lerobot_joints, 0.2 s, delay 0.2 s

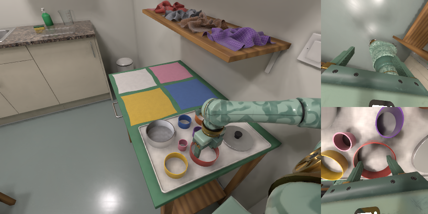R joints 15 77 -33 126 93 -94 72, 318 -369 854, -1 0 -100, -1 -100 0, 68. L joints 65 59 -77 138 105 -112 113, 321 218 914, 1 -1 -100, 0 -100 1, 110. Torso joints 335. Base. Head -33 42. Camera 137 -46 1378, 62 -40 -67, -54 -84 0
{"right_j1.pos": 14.7, "right_j2.pos": 77.4, "right_j3.pos": -33.2, "right_j4.pos": 126.4, "right_j5.pos": 92.8, "right_j6.pos": -93.7, "right_j7.pos": 72.2, "right_grip.pos": 62, "left_j1.pos": 65.3, "left_j2.pos": 58.8, "left_j3.pos": -76.8, "left_j4.pos": 137.7, "left_j5.pos": 104.8, "left_j6.pos": -111.7, "left_j7.pos": 112.9, "left_grip.pos": 100, "t1.pos": 334.7, "forward.pos": 0.0, "left.pos": 0.0, "turn_left.pos": 0.0, "pan.pos": -33.0, "tilt.pos": 42.0}

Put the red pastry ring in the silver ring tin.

{"right_j1.pos": 14.6, "right_j2.pos": 77.0, "right_j3.pos": -33.4, "right_j4.pos": 126.2, "right_j5.pos": 92.2, "right_j6.pos": -93.6, "right_j7.pos": 72.0, "right_grip.pos": 69, "left_j1.pos": 65.3, "left_j2.pos": 58.8, "left_j3.pos": -76.8, "left_j4.pos": 137.6, "left_j5.pos": 104.8, "left_j6.pos": -111.7, "left_j7.pos": 112.9, "left_grip.pos": 100, "t1.pos": 334.7, "forward.pos": -0.1, "left.pos": -0.2, "turn_left.pos": 0.0, "pan.pos": -33.0, "tilt.pos": 42.0}
